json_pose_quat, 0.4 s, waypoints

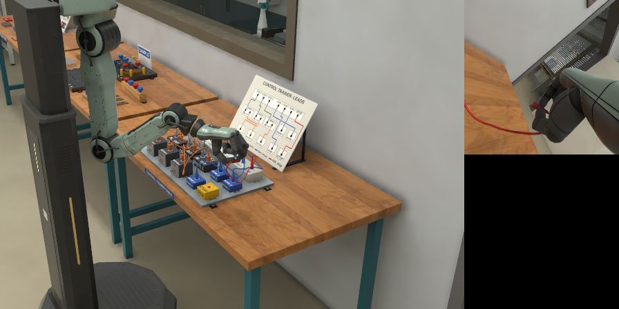R 375 -407 208, 20 -48 -85, 68 -56 48, 0, tips 24 42 129, 25 65 131, 8 54 75, -13 51 67. Base. Camera -574 -1835 1078, 49 75 -44, 84 -54 1
{"arm": {"position": [0.375, -0.407, 0.208], "rotation": [0.271, 0.884, 0.381, -0.003], "gripper": 0.000, "thumb": [0.024, 0.042, 0.129], "index": [0.025, 0.065, 0.131], "middle": [0.008, 0.054, 0.075], "ring": [-0.013, 0.051, 0.067]}, "base": [0.000, 0.000, 0.000]}

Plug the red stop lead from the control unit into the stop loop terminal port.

{"arm": {"position": [0.370, -0.363, 0.211], "rotation": [0.356, 0.748, 0.558, -0.049], "thumb": [0.026, 0.058, 0.121], "index": [0.028, 0.050, 0.120], "ring": [-0.013, 0.051, 0.068]}}
